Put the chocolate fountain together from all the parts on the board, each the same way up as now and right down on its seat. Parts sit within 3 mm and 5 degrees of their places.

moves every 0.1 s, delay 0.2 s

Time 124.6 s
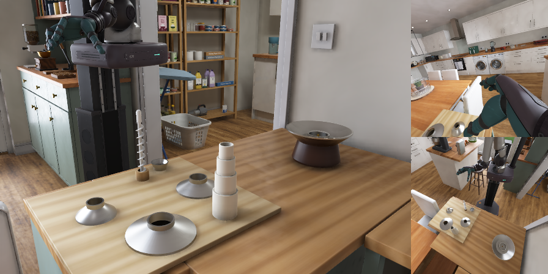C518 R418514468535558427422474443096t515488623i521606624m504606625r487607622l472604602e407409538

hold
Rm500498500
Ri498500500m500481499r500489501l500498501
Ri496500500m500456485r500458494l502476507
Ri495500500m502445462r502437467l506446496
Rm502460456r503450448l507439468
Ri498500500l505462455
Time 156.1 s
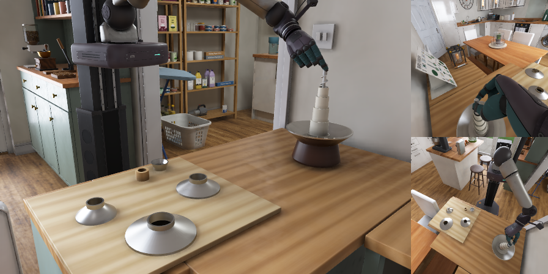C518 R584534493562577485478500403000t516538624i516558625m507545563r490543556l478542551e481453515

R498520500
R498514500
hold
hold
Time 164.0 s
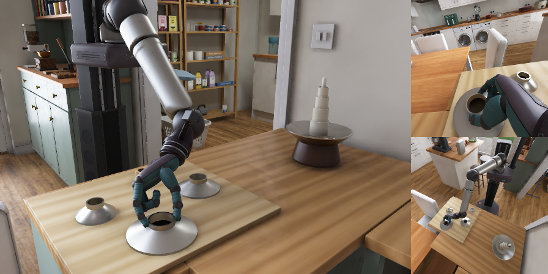C518 R476592390525570434407500464029t515515624i516576625m507543569r490540562l479539556e447495482

R514472515499498500500m500500497r500501497l500500498
R523464524499495500500
R531460532500492500500m500500497r500501498l500501498
R536459537500488500500
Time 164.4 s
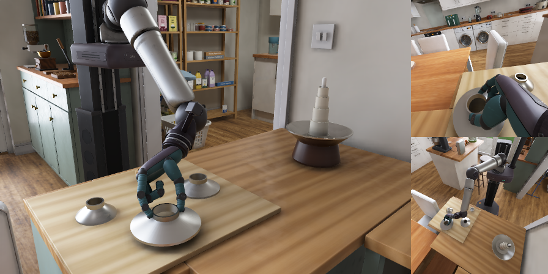C518 R480585394527570434408500462029t515515624i515576625m507543566r490541558l479540553e448487482

R538460540500486500500
R539461541500486500500m500501499r499501499l500501499
R540462542500487500500e505462512
R540463541500488500500
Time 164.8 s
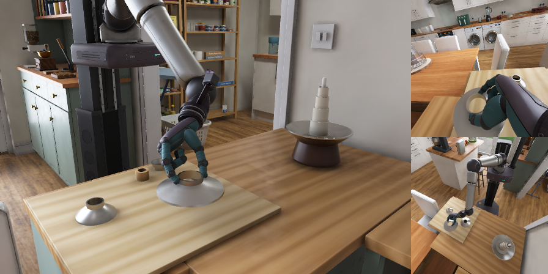C518 R493572407536570439414500449029t515515624i515576625m507544564r490541557l479541552e450471485

R540464541500488500500m500501499r500502499
R541464541500488500500
R542464542500488500500
R541465542500488500500
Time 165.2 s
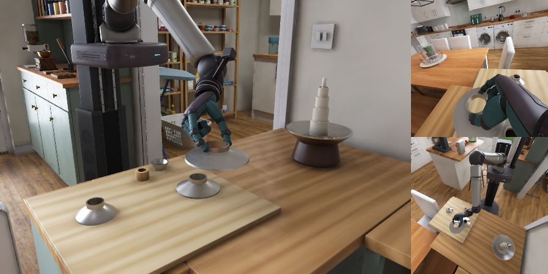C518 R507560421544570444422500437030t515515624i515576625m507545562r490543556l478541551e452459490

R542466543500487500500
R542467543500487500500
R543467543500487500500
R543468542500487499500e506481515
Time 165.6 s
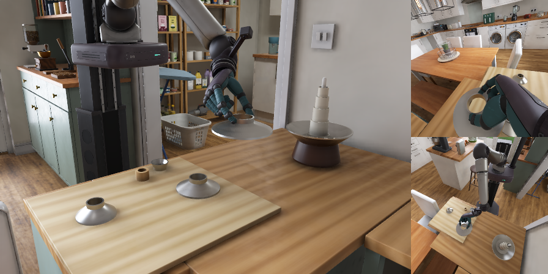C518 R522549435552570451432499427030t515515624i515576625m507545562r490543556l478541551e455450496

R543469542500487499500
R543470543500488500500
R544471543500489500500t500523496
R545472543500490500500
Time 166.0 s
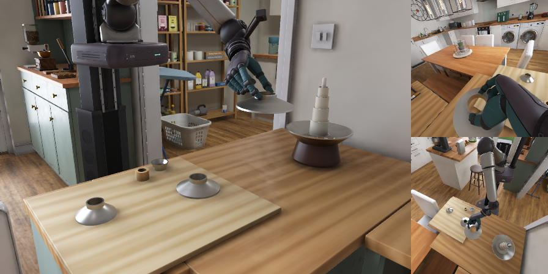C518 R537539449559570459443500418030t515515624i515576625m507545562r490543556l478541551e458444502

R546474544500490499500
R547475544500490499500
R547477544500490500500
R547479544500490500500e520503513
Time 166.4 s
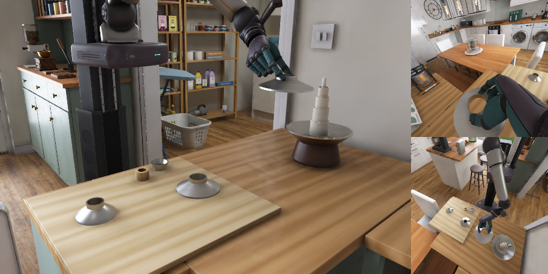C518 R553530464563570466453500412030t513515624i515576625m507545562r490543556l478541551e463440508

R548481544500490500500
R548484544500489500500
R546489542500488500500
R543494539500488499500t503523496
